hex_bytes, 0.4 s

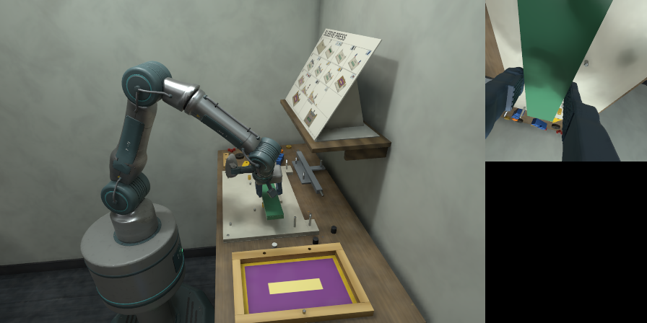R 34 589 849, -3 86 50, -100 1 -8, 54. Base. Camera 1491, -3 48 88, 100 6 0

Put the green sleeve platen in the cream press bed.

534A18AEF80D80B8067DF800800800
